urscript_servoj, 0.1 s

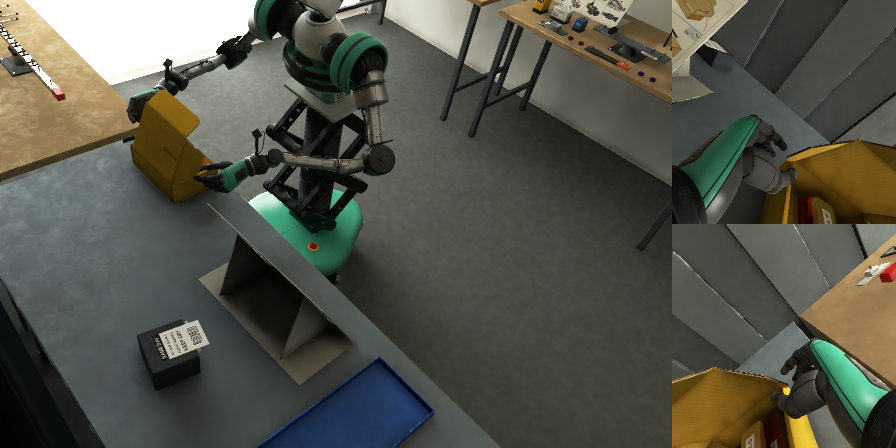R joints 20 37 -19 104 27 -22 95, 625 -172 928, 53 82 -23, 84 -55 -1, 16, tips 15 25 124, 15 69 125, 6 44 74, -10 40 66, -22 39 60. L joints 22 44 -31 110 -4 -26 132, 607 145 922, 58 -78 -24, -81 -59 -1, 17, tips 15 -24 125, 15 -69 125, 6 -43 74, -10 -40 66, -21 -39 59. Torso joints 230. Base. Camera 1294 1306 2059, -54 -47 -70, -74 66 12
servoj([0.3410, 0.6539, -0.3276, 1.8218, 0.4699, -0.3873, 1.6646]) # right
rq_move(211) # right
set_thumb([0.015, 0.025, 0.124]) # right
set_index([0.015, 0.069, 0.125]) # right
set_middle([0.006, 0.044, 0.074]) # right
set_ring([-0.010, 0.040, 0.066]) # right
set_little([-0.022, 0.039, 0.060]) # right
servoj([0.3898, 0.7652, -0.5377, 1.9128, -0.0781, -0.4556, 2.2953]) # left
rq_move(210) # left
set_thumb([0.015, -0.024, 0.125]) # left
set_index([0.015, -0.069, 0.125]) # left
set_middle([0.006, -0.043, 0.074]) # left
set_ring([-0.010, -0.040, 0.066]) # left
set_little([-0.021, -0.039, 0.059]) # left
set_torso([0.230])
set_base([0.000, 0.000, 0.0000])

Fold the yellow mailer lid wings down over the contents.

servoj([0.3440, 0.6468, -0.3285, 1.8205, 0.4606, -0.3925, 1.6692]) # right
rq_move(210) # right
set_thumb([0.015, 0.024, 0.124]) # right
set_little([-0.021, 0.039, 0.059]) # right
servoj([0.4462, 0.7398, -0.5748, 1.8797, -0.0665, -0.4659, 2.2874]) # left
set_middle([0.006, -0.044, 0.074]) # left
set_little([-0.022, -0.039, 0.059]) # left
set_base([0.000, 0.000, 0.0003])
